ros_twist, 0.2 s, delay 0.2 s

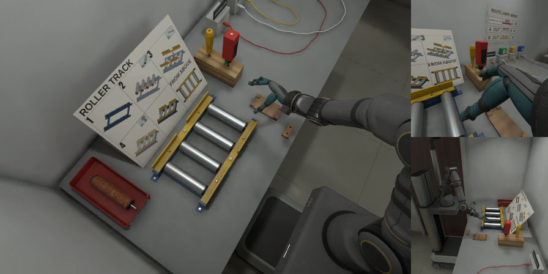R 482 -239 147, 62 36 -70, 61 -78 13, 81, tips 12 -10 103, 20 88 105, 5 90 105. Base. Camera 404 176 813, 19 -30 -94, -84 -54 0

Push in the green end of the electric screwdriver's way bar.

twist: {linear: {x: 0.052, y: -0.121, z: 0.019}, angular: {x: 0.21, y: -0.15, z: -0.72}}
gripper: {position: 0.080}
thumb: {thumb_x: 0.000, thumb_y: 0.000, thumb_z: 0.000}
index: {index_x: 0.000, index_y: 0.000, index_z: 0.000}
middle: {middle_x: 0.000, middle_y: 0.000, middle_z: 0.000}
cmd_vel: {linear: {x: 0.000, y: 0.000}, angular: {z: 0.00}}
